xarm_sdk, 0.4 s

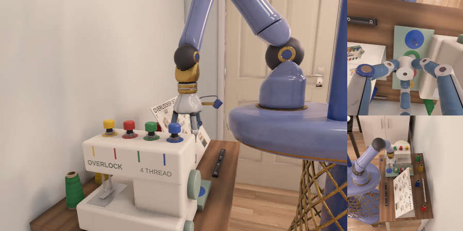R 337 176 185, 0 -1 -100, 41 91 -1, 27, tips 0 -20 146, 18 11 146, -20 11 146. Base. Camera 161 794 414, 33 -92 -23, -94 -33 -4
arm.set_servo_cartesian([336.6, 175.6, 185.5, -179.5, 0.2, 155.7])
arm.set_gripper_position(161)
arm.move_thumb(0.0, -20.4, 146.3)
arm.move_index(18.5, 11.0, 146.2)
arm.move_middle(-19.5, 11.3, 146.2)
base.move(0.0, 0.0, 0.0)

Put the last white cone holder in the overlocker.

arm.set_servo_cartesian([315.1, 205.2, 124.2, -179.8, 0.4, 169.3])
arm.set_gripper_position(72)
arm.move_thumb(0.0, -9.9, 141.6)
arm.move_index(5.3, 3.4, 139.9)
arm.move_middle(-5.7, 3.4, 139.4)
